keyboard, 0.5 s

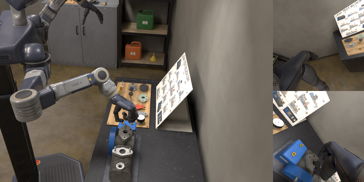R -15 726 851, 1 94 -34, 100 -2 -2, 8, tips 17 30 106, 18 64 108, 6 44 74, -10 40 66, -21 39 59. L -258 528 1593, 0 100 0, -95 0 -32, 96, tips 15 12 123, 21 -106 124, 4 -106 125, -13 -107 122, -28 -104 102. Base. Camera 887, 2 55 84, 100 -4 0

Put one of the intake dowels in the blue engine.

R> f2 s1 i18 e3
